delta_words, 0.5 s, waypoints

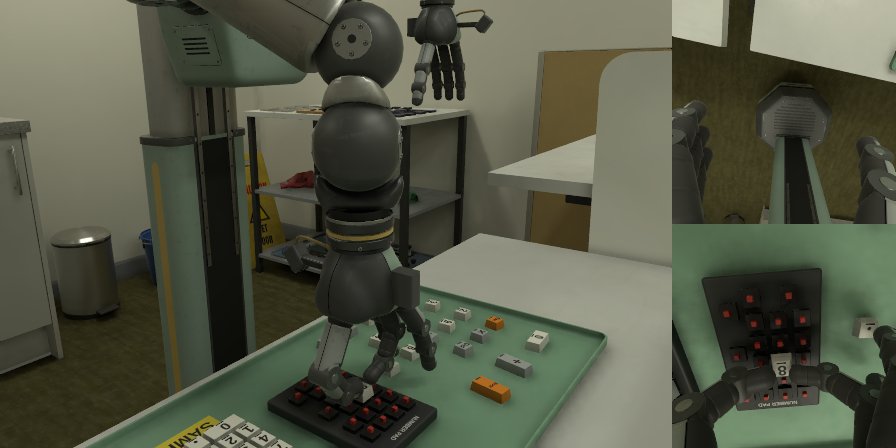R 21 297 474, 2 100 2, 63 -3 77, 10, tips 0 -16 129, 23 82 143, 0 12 131, -23 82 143. L 177 51 1041, 0 100 0, -53 0 -85, 126, tips 0 76 145, 23 -74 147, 0 -74 147, -23 -74 147. Base. Camera 327, 0 27 96, 100 2 0

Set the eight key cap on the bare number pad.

R up 1 open 2t500499500i500500500m500501500r500500500 L right 0 B500500500
